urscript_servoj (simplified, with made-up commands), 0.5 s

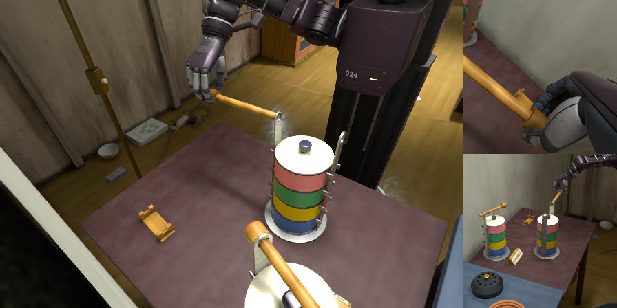R joints 135 52 -120 107 90 -64 51, 520 -195 276, 0 3 -100, 100 6 0, 20, tips 13 23 104, 18 56 105, 4 55 106, -10 50 102, -23 52 92. Torso joints 533. Base. Camera 882 184 564, -54 -51 -67, -64 77 -7
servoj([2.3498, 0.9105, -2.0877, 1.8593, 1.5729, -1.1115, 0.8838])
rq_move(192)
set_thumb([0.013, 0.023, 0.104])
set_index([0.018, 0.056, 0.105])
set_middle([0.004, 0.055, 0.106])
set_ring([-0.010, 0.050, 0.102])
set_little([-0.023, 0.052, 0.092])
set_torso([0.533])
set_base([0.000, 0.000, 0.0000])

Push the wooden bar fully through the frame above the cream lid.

servoj([2.3439, 0.8830, -2.0789, 1.8717, 1.5650, -1.1123, 0.9263])
rq_move(239)
set_thumb([0.014, 0.039, 0.099])
set_index([0.017, 0.047, 0.103])
set_middle([0.004, 0.047, 0.103])
